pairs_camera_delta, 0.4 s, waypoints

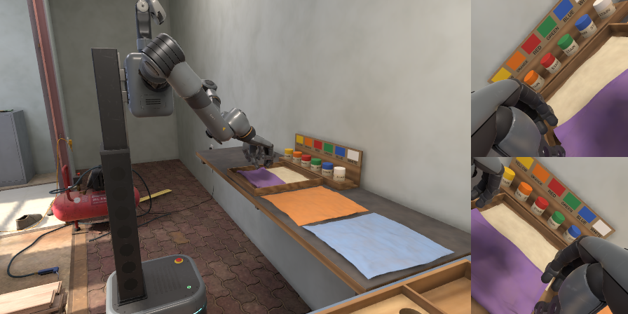R 103 29 1146, 9 95 29, 89 -21 40, 24, tips 17 27 123, 25 68 125, 6 67 124, -13 40 66. L 84 3 1344, 14 91 39, -94 24 -23, 26, tips 17 -26 123, 26 -69 125, 6 -67 124, -13 -40 66. Base. Camera 1218, -1 -97 -25

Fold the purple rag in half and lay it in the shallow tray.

R: position x=+1 y=+14 z=+5 rotation rx=-0.7 ry=-0.4 rz=+1.3 grip=+4 thumb thumb_x=+0 thumb_y=-3 thumb_z=+0 index index_x=+0 index_y=+1 index_z=+0 middle middle_x=+0 middle_y=+2 middle_z=+0 ring ring_x=+0 ring_y=+0 ring_z=+0 | L: position x=-37 y=+5 z=-27 rotation rx=-7.9 ry=-1.0 rz=+2.9 grip=+2 thumb thumb_x=+0 thumb_y=+1 thumb_z=+0 index index_x=+0 index_y=-1 index_z=+0 middle middle_x=+0 middle_y=-2 middle_z=+0 ring ring_x=+0 ring_y=+0 ring_z=+0 | base forward=+0 left=+0 turn_left=+0.0
